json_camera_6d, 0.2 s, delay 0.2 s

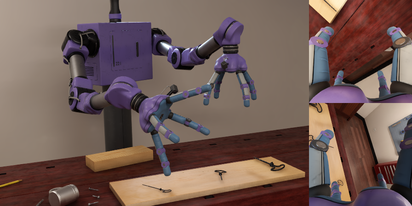R 107 93 1187, 78 47 -42, -49 3 -87, 195, tips 0 -110 179, 146 0 158, 0 109 179, -143 0 161. L 304 -18 1608, 3 98 18, -93 10 -36, 195, tips 0 110 179, 110 0 179, 0 -110 179, -110 0 179. Camera 490, -3 -98 -18
{"right": {"position": [0.107, 0.093, 1.187], "rotation": [0.400, -0.880, -0.255, -0.487, 0.031, -0.873], "gripper": 0.195, "thumb": [0.000, -0.110, 0.179], "index": [0.146, 0.000, 0.158], "middle": [0.000, 0.109, 0.179], "ring": [-0.143, 0.000, 0.161]}, "left": {"position": [0.304, -0.018, 1.608], "rotation": [0.374, 0.153, -0.915, -0.927, 0.097, -0.363], "gripper": 0.195, "thumb": [0.000, 0.110, 0.179], "index": [0.110, 0.000, 0.179], "middle": [0.000, -0.110, 0.179], "ring": [-0.110, 0.000, 0.179]}}

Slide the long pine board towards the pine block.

{"right": {"position": [0.144, 0.093, 1.132], "rotation": [0.183, -0.940, -0.287, -0.675, 0.092, -0.732], "gripper": 0.195, "thumb": [0.000, -0.109, 0.179], "index": [0.145, 0.000, 0.158], "middle": [0.000, 0.109, 0.179], "ring": [-0.147, 0.000, 0.156]}, "left": {"position": [0.304, -0.018, 1.608], "rotation": [0.374, 0.153, -0.915, -0.927, 0.096, -0.363], "gripper": 0.195, "thumb": [0.000, 0.110, 0.179], "index": [0.110, 0.000, 0.179], "middle": [0.000, -0.110, 0.179], "ring": [-0.110, 0.000, 0.179]}}
